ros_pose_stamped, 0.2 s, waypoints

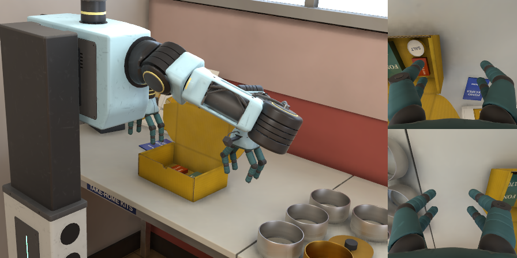R 358 -271 915, 0 0 -100, 1 100 0, 58, tips 19 -37 131, 19 37 131, -19 37 131, -19 -37 131. L 383 146 899, 0 -1 -100, 6 100 -1, 100, tips 18 58 131, 19 -58 131, -19 -58 131, -19 58 131. Base. Camera -744 -1010 1520, 72 60 -35, 66 -75 6
right_pose: {position: {x: 0.3578, y: -0.2713, z: 0.9146}, orientation: {x: -0.007, y: -1.000, z: 0.000, w: 0.002}}
right_gripper: {position: 0.0578}
right_thumb: {thumb_x: 0.0185, thumb_y: -0.0369, thumb_z: 0.1313}
right_index: {index_x: 0.0186, index_y: 0.0371, index_z: 0.1311}
right_middle: {middle_x: -0.0186, middle_y: 0.0372, middle_z: 0.1309}
right_ring: {ring_x: -0.0186, ring_y: -0.0371, ring_z: 0.1310}
left_pose: {position: {x: 0.3826, y: 0.1462, z: 0.8993}, orientation: {x: 0.029, y: 1.000, z: -0.004, w: 0.000}}
left_gripper: {position: 0.1001}
left_thumb: {thumb_x: 0.0182, thumb_y: 0.0582, thumb_z: 0.1314}
left_index: {index_x: 0.0186, index_y: -0.0581, index_z: 0.1313}
left_middle: {middle_x: -0.0186, middle_y: -0.0583, middle_z: 0.1313}
left_ring: {ring_x: -0.0186, ring_y: 0.0579, ring_z: 0.1314}
base: {forward: 0.0000, left: 0.0000, turn_left: 0.000}

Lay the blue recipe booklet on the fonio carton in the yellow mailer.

right_pose: {position: {x: 0.3579, y: -0.2714, z: 0.9146}, orientation: {x: -0.007, y: -1.000, z: 0.000, w: 0.002}}
right_gripper: {position: 0.0581}
right_thumb: {thumb_x: 0.0185, thumb_y: -0.0372, thumb_z: 0.1313}
right_index: {index_x: 0.0186, index_y: 0.0370, index_z: 0.1309}
right_middle: {middle_x: -0.0186, middle_y: 0.0378, middle_z: 0.1312}
right_ring: {ring_x: -0.0186, ring_y: -0.0372, ring_z: 0.1309}
left_pose: {position: {x: 0.4038, y: 0.2161, z: 0.8978}, orientation: {x: 0.043, y: 0.999, z: 0.000, w: 0.001}}
left_gripper: {position: 0.1004}
left_thumb: {thumb_x: 0.0186, thumb_y: 0.0588, thumb_z: 0.1315}
left_index: {index_x: 0.0186, index_y: -0.0585, index_z: 0.1312}
left_middle: {middle_x: -0.0186, middle_y: -0.0584, middle_z: 0.1312}
left_ring: {ring_x: -0.0186, ring_y: 0.0582, ring_z: 0.1313}
base: {forward: 0.0001, left: 0.0000, turn_left: 0.000}
